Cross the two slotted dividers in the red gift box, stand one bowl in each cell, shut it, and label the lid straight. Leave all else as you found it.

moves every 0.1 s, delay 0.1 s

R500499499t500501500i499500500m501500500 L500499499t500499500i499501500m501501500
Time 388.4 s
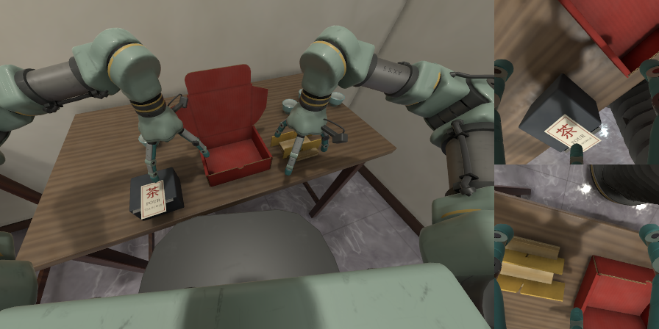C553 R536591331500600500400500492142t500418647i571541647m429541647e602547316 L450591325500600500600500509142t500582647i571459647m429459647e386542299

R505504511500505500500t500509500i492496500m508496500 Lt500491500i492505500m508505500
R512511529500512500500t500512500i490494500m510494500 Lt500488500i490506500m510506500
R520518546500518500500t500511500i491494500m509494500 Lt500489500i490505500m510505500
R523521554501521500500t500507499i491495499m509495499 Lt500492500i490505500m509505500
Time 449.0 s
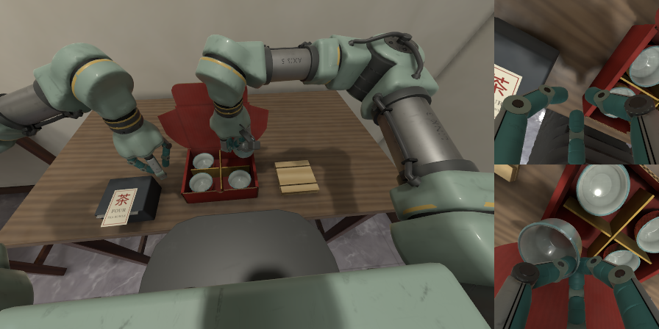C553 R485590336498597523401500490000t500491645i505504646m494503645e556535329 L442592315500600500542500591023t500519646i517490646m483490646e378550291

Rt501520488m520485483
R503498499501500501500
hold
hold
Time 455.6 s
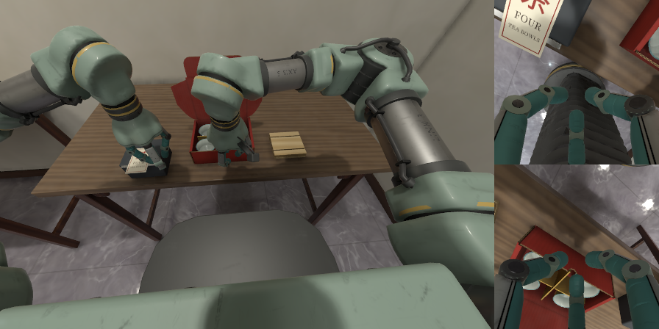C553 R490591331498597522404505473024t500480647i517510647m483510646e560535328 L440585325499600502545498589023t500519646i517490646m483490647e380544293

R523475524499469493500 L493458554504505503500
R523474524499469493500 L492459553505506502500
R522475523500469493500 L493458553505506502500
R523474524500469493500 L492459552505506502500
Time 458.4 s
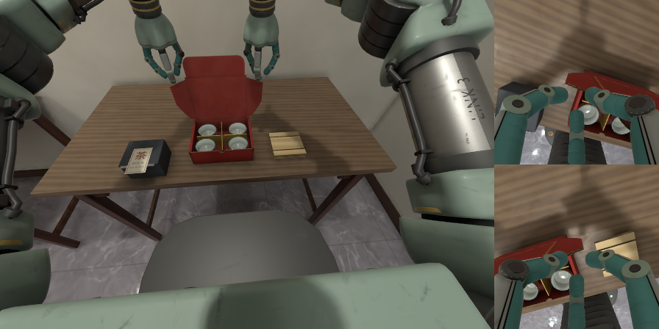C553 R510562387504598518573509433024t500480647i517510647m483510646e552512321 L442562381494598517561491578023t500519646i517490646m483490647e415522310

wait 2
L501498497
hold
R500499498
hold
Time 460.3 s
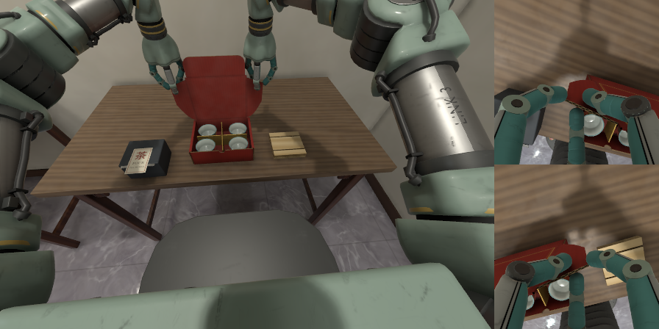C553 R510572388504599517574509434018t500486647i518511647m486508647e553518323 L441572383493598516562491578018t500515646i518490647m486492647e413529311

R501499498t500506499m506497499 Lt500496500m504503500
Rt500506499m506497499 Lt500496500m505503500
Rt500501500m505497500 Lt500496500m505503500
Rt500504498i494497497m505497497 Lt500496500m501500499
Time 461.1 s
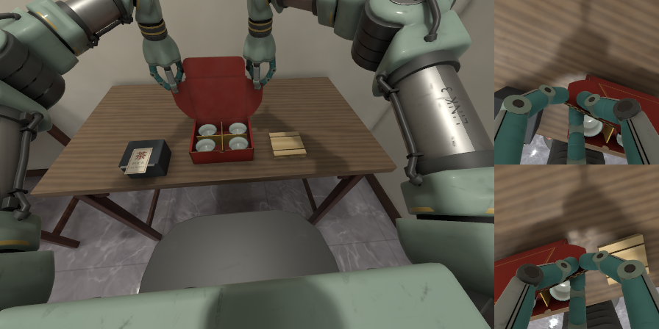C553 R510572387504598517569510428001t500495645i510502643m493507646e555517323 L441572381492598517556490582007t500508645i516493645m492496646e411529311

R499499480502524503500t500507496i498504500m509489492 L506499481503477498500t500493496i489503495
R498500480502524504500i497505500 L507500481502477497500
R497501481502524504500t500507496i495504499m511486490 L508501482502477496500t500492496i486503494m514510491
R495501481502523504500t500508495i492503498m512484489 L509501483503476495500t500491496i483504493m514512490
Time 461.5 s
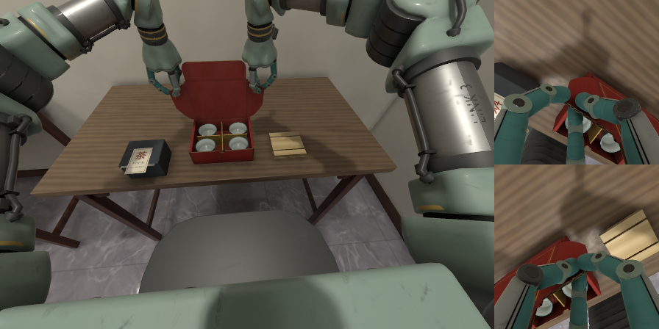C553 R510572381506598519545514412002t500495645i511503644m493508646e559516323 L442572375490598518531486594007t500507645i517493645m494494646e407531309

R492501482502523505500t500510495i490503497m513482488 L511501484503477495500t500490495i481505491m516513488
R491501482502523506500t500510494i489502496m513481487 L513502484503477495500
R490502483503523507500 L514502485503478494500
R490502484503522507500t499510494i492502497m513482488 L514502486504478493500i491499496m515514488
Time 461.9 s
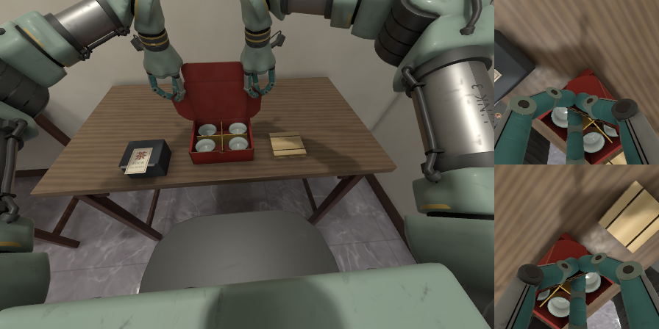C553 R508573376506598520518519403001t500495645i509504643m492506646e562516322 L445573370491598519502481598001t500506645i510497642m493494646e404533309

R489502484503522508500 L514502487504478493500i493497498m515514488
R489502486503522508500t499511493i494502498 L514502488504478493500
R489503487503522509500 L514503489504478493500
R489503488503522509500i491494494m517491489 L514503490505478492500t500490494m516515488
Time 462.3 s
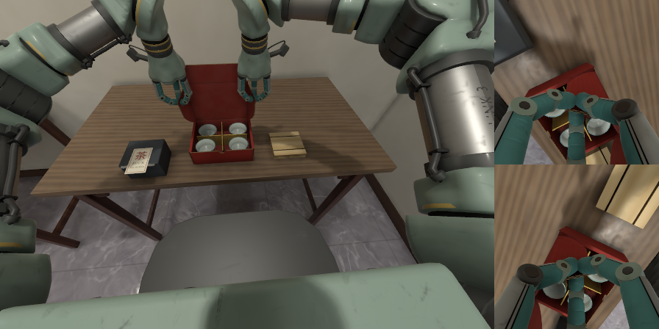C553 R505575371502597523490523403001t500494645i508505643m491504646e565518323 L449575367494597522474477594001t500507645i508495642m492495646e402537308

R489503489504521509500 L514503491505479492500i492504495m518510488e498509500
R490504488504518510500 L513504490506482490500e494510498
R491506486505514512500 L511506487507486489500
R496512481507507515500e530527503 L508512482510493486500
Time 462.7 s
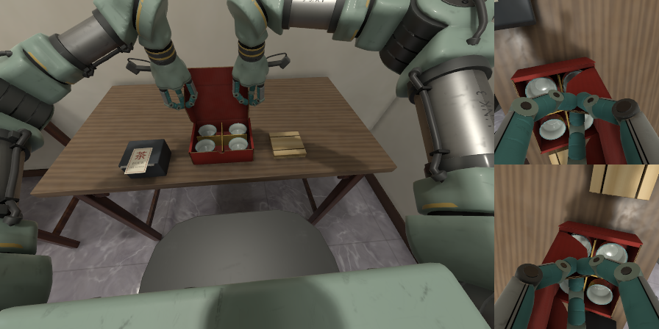C553 R502576368497596527465525410000t500494645i506504642m490505646e568520323 L452576364499596528450475583000t500507645i507497642m491496647e399541307

R500517476510500518500 L505518477512501484500
R503522474511494519500 L502523475514506483500
R504526475512491520500 L501526475515509483500
R504528477512490519500 L500528477515510483500
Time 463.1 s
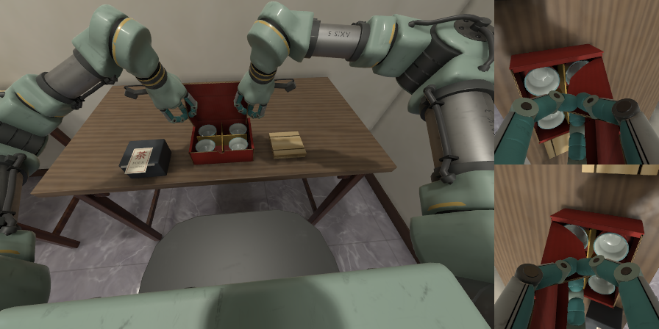C553 R502583361476589539461528412000t500494645i506504642m489505647e584533323 L453583357517589543447472580000t500507645i506496641m490495647e387558300

R504530479512489519500t500511494i494496496 L499530479515511484500
R505531482511488519500t500504497i499498499m513493492 L498532482514512484500
R506530485511488518500t500492500i507503502m501500496 L497531485513512485500
R505522490508491512500t500484502i513507505m493504499 L498522489509509489500
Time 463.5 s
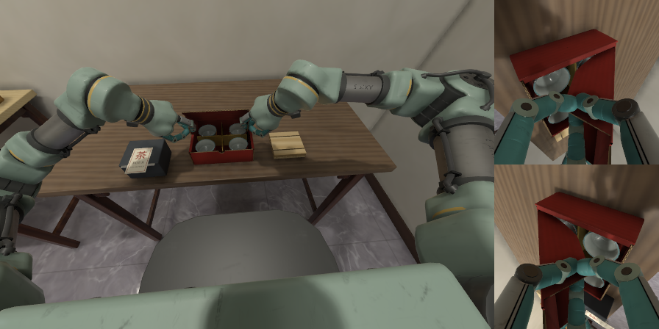C553 R503593355453575546464532412004t500493644i507505642m488506647e600551317 L453593351538575554451468581001t500506644i505496641m490493648e377577284

Rt500483502i513507504m492506499 L500512494
R500502498501498502500t500485503m492506501
Rt500490501i504502501m496503500
Rt500494501m499500500 Lm521513486
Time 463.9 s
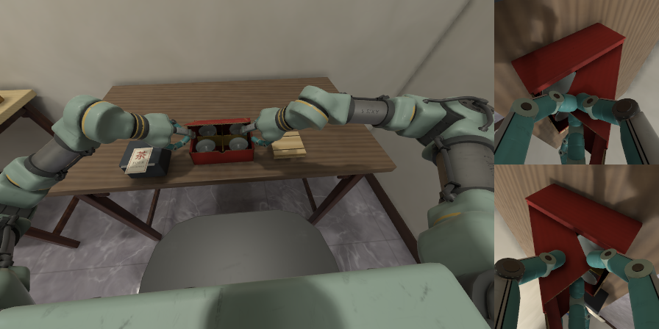C553 R503596354447571547466533412032t500474647i520511646m480512647e604556315 L452595350544570556452466581001t500506644i505496641m490493648e375582279

Rt500500501
Rt500504500
R502498498t500505499 L502501499500501500500t500492496i497503498m520512487
R504497494t500504499 Lt500494496i499502499m517511488
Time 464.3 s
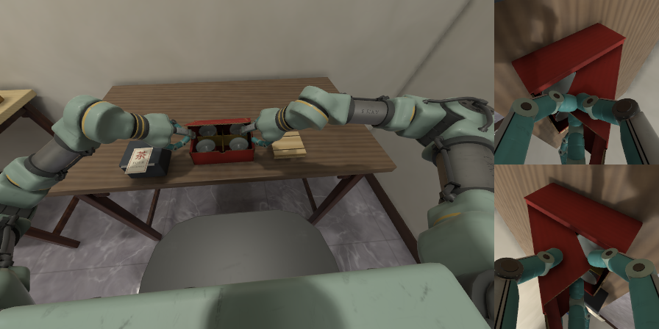C553 R504596354447571547466533412032t500475647i520512647m480511646e604556315 L452595350544570556452466581001t500506644i506496641m490493648e375582279

R506494486t500503499 Lt500495497i500501500m516510490
R507491475 Lt500496498i501500501m515510491
R510488467 Lm514509491
R522489470e523490484 L502500499t500496499i501499501m513509492
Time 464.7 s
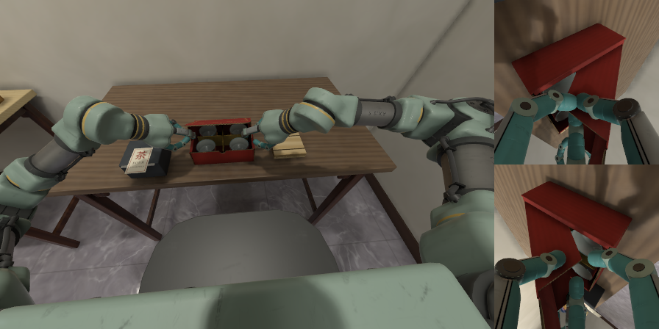C553 R506593347447571547466533412030t500477646i520512647m480511646e607555313 L452595350544570556452466581002t500507644i507496642m489493648e375582278

R534490480499501500500e530489476 Lt500497499i502499501m513508492
R534485497495506498500e523484482 Le503502502
R523477509491510496500e505476496 Lm513507493
R511469518488514494500e485469511
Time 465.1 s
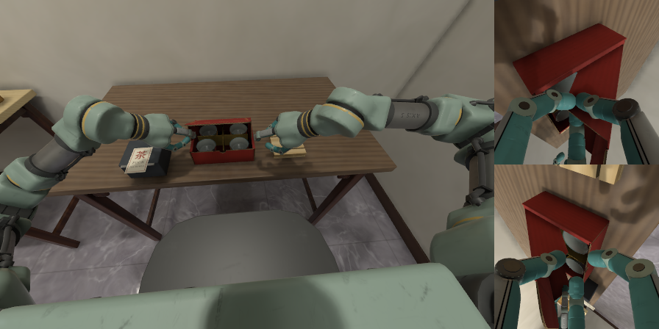C553 R516589344450573547462530412030t500477646i520512647m480511646e614550307 L452596350544571555452466581004t500507645i508495642m489494648e375582279

R505468522486516493500e477465516
R503467522486518493500
R501467523486518493500
R495467523487517494500 Lm512507493
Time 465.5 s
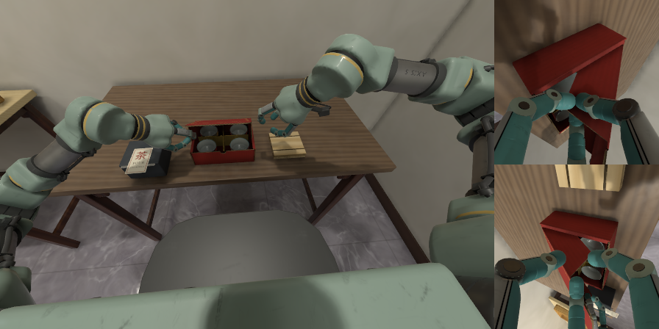C553 R518578351466584542447519418030t500477646i520512647m480511646e606538312 L453596350544570555452466581004t500507645i508495642m489494649e375583279

R485468525488515494500
R470470526490514495500
R457472526492513494500t500495500i504502500m496502500
R447477523494513495500t500487500i511506500m489507500
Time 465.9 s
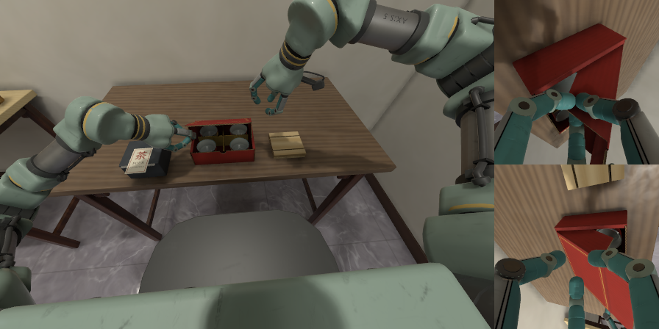C553 R510568361478591534434512426032t500476646i521512647m479512646e588526319 L453596350544570555452466581004t500507645i508495642m489494649e375582279

R443481517494512495500t500496500i503502500m497502500
R440489508494513495500t500492500i508504500m492504500
R438493500495513494500t500496500i504502500m496502500
R436500492495513494500t500488500i511506500m489506500
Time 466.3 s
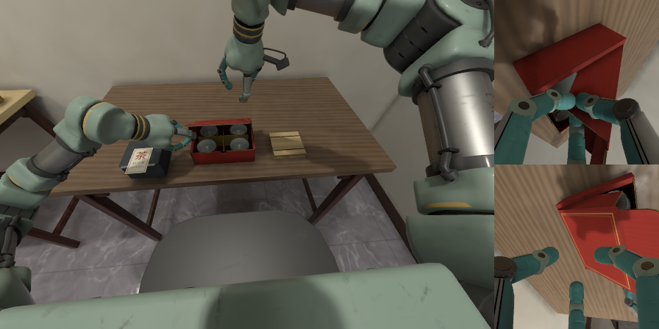C553 R490564365490595529424511436052t500466646i529517647m471517647e561518324 L453596350544570555452466581004t500507645i508495642m489494649e375582279

R439502489495512495500t500482500i516509500m484509500
R458503490497509497500t500477500i521512500m479512500
R480501494t500474500i523514500m477514500
Rt500480500i520512500m480512500
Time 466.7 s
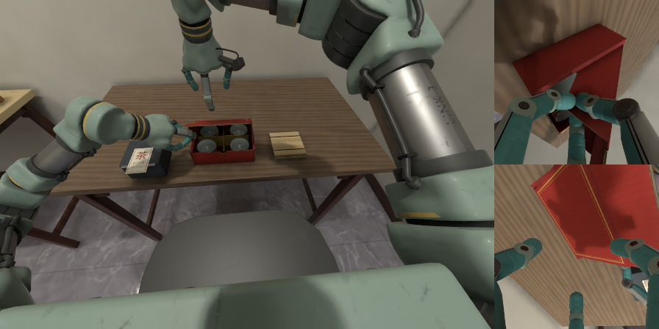C553 R474565362498597526418513445102t500440647i551529647m449529647e541517322 L453596350545570555452466581004t500507645i508495642m489494648e376582279

Rt500486499
R502499499t500494500i506503499
hold
hold
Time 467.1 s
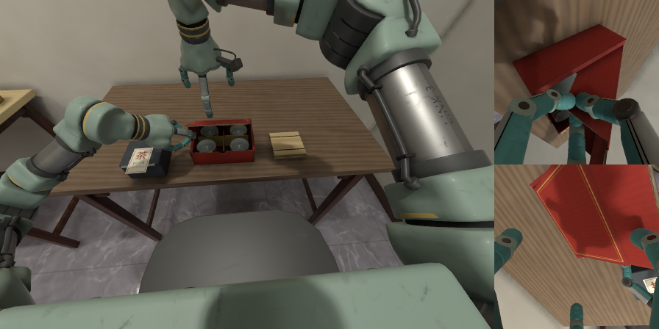C553 R473565362498597526418513445130t500427647i563536647m437536647e541517322 L453596350544570555452466581004t500507645i508495642m489494648e375582279

hold
R503503495 Lt500499499i502499501m510506494
R505506492 Lt500506501i506497502m503501496
R505509491500501499500 Lt500513502i510495504m494496498
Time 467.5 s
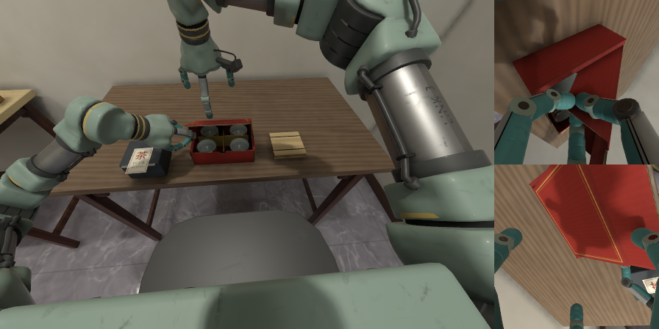C553 R474566361498597526418513445130t500427647i563536647m437536647e542517323 L453596350544570555452466581006t500508644i510494643m488494648e376582279

R503507492 L501498498t500515502i510495503m492494498
L499496493t500511501m491494500
R501501496 L497494487i503498501m495497501
R501500498 L498491477
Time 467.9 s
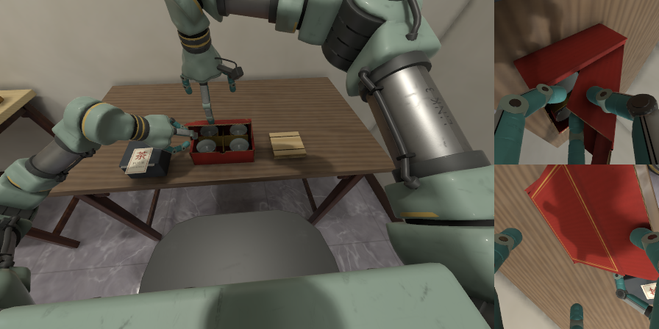C553 R474568359499597526417514445129t500427647i563535647m437536647e542518323 L452595348544570555452466581030t500523646i520489646m480488647e375582277

Ri501502500 L498489469
R501499499500500501500 L489489468
R501500498 L477491475
R502507492501500501500i501502500 L468491495496500502500
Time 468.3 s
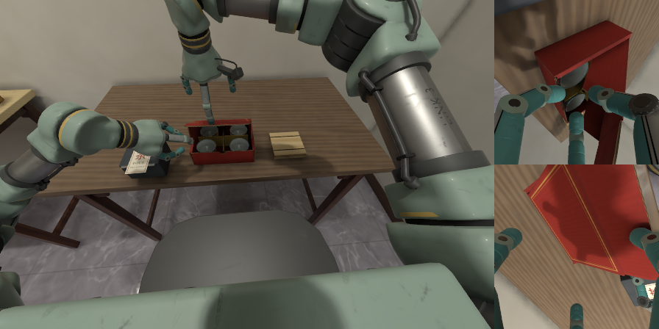C553 R474568359498597526417513445129t500427647i563535647m437536647e542518323 L449592338544570555452466581031t500524646i520488647m480488647e369579270

R502515486503500500500 L467490515493499503500
R503522482504500500500i501503499 L470488536489498504500
R503524482504500500500i502503499 L474488547487497505500
R503525483505500501500 L480490553486496506500
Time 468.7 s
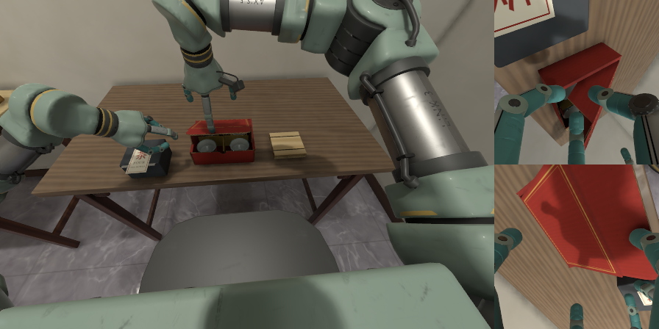C553 R475575354498596529417515446129t500427647i562536647m437536647e546521325 L437590347541578548452473584031t500524646i520488647m480488647e369573274

R502526483505500501500 L485493552486496507500t500504500i504498500m496498500
R503527484506500501500i503502499 L494500549487496507500t500511500i510494500m490495500
R502526485506500501500 L503506546488496507500t500503500i503498500m497498500
R502525487506500500500i504502499 L514515543488496507500t500508500i508496500m492496500
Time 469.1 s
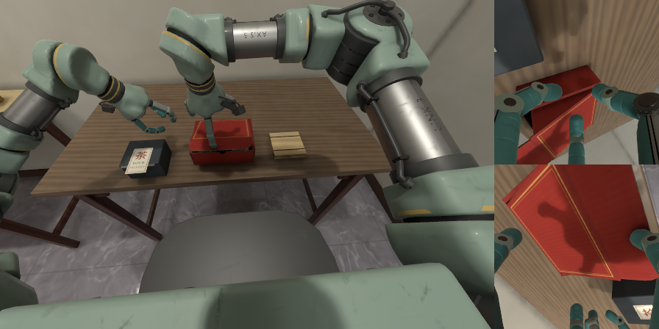C553 R475584349497593536417518447130t500427647i562537647m437536647e547526326 L434590365533588536450484585045t500531647i526485647m474485647e379565290

R502524489505500500500 L522521542489496507500t500503500i503498500m497498500
R502524492505500500500 L530527539489496507500t500512500i510494500m490494499
R502524493506500501500 L534530538489496506500t500503500i503498500m497498499
R501522494507500501500 L537531537489496506500t500509500i508495500m492495500
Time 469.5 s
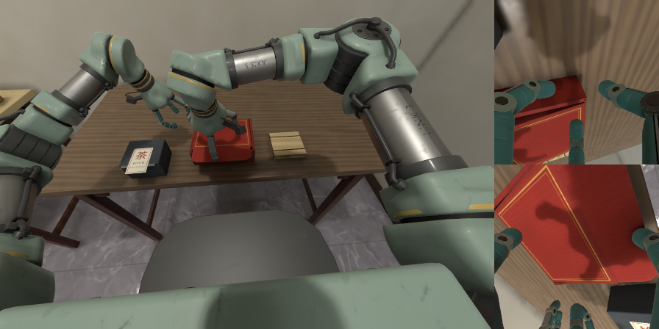C553 R475593346497591542417521448131t500427647i564538646m437536647e547531327 L442599379524594524447492585061t500539647i533481647m467481647e396562305

R501521494508500501500i502500499 L535532535490496506500t500514500i513493500m487492500
R501520497508500501500 L525529522494497505500t500522500i520489500m480489500
R501519500507500500500 L513526506t500525500i523487500m477487500
R501518504506500500500 L503518494
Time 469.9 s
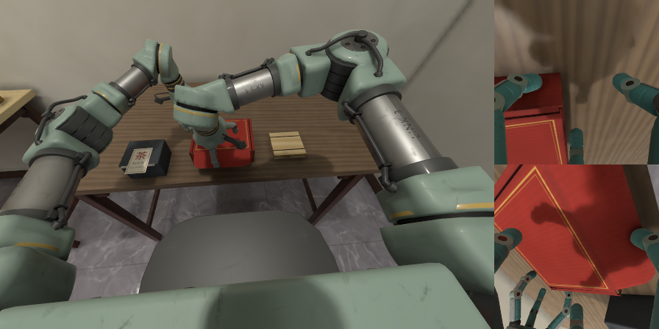C553 R475600345496587549417524450130t500427647i563537646m437536647e545535328 L451609387518597515445497583105t500561647i552470648m448470647e413561314

R499515507506500500500 L500511490500500500500
R500512511506500500500 L500504493i503498499
R500510512505500500500
R501507510i500501501
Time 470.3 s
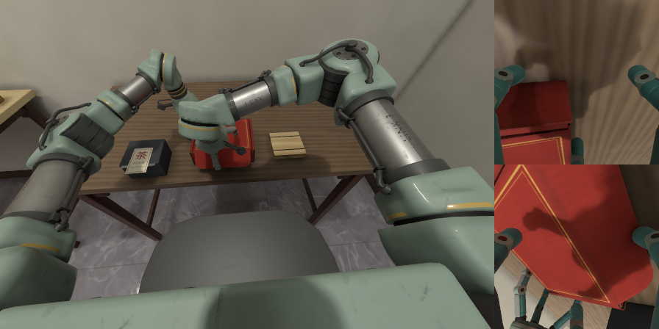C553 R475604349496584554417527451131t500427647i565537645m437536647e544538329 L451613386518597515445497583124t500570647i561465647m439466647e411564313

R501504505
R502500498500500500500i498500502
R502498492499500500500i497500502 Lm501498499
R502493489497500500500i497500502
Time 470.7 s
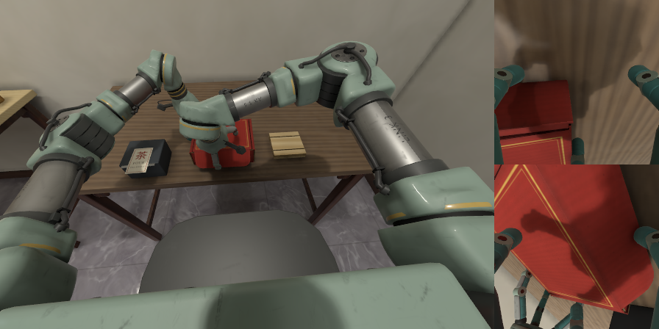C553 R475604348496585552417527451131t500427647i565537646m437536647e545538329 L451613386518597515445498583124t500570647i561465647m439466647e411564313

R502488486497500500500
R502488486496500500500 Lm501498500
R502492485496500500500i499500500
R502499488495500500500
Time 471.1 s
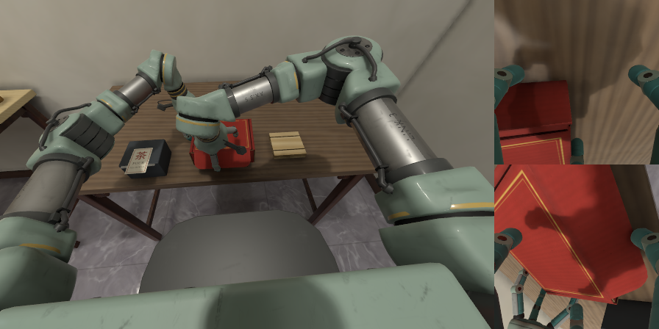C553 R475601343496588548417524449130t500427647i563537647m437536647e545536328 L451613385518597515445498583124t500570647i561465647m439466646e411564313

R502505490495500500500
Lm501498500
R501503497498500500500
Lm501497500
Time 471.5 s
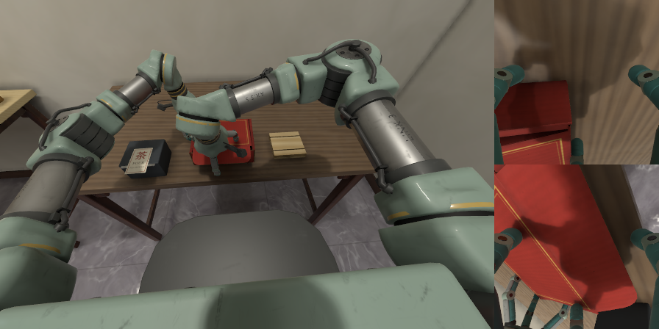C553 R476603341496590544417522448130t500427647i563537647m437536647e545537328 L451613385518597515445498583124t500570647i561465647m439465646e411564313

hold
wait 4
R502499500
Lm501498501
hold
